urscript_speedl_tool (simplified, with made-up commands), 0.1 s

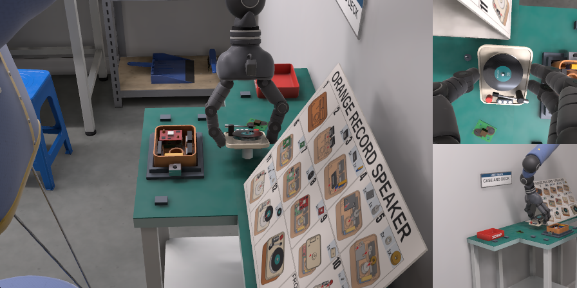R 61 642 910, 2 92 -38, -100 0 -3, 79, tips 0 -53 177, 15 49 178, -15 49 178. Camera 1505, 0 59 81, 100 0 0

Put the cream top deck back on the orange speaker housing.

speedl(in_tool([0.012, 0.161, -0.074, -0.01, -0.58, -0.01]), a=5)
rq_move(147)
set_thumb([0.000, 0.000, 0.000])
set_index([0.000, 0.000, 0.000])
set_middle([0.000, 0.000, 0.000])
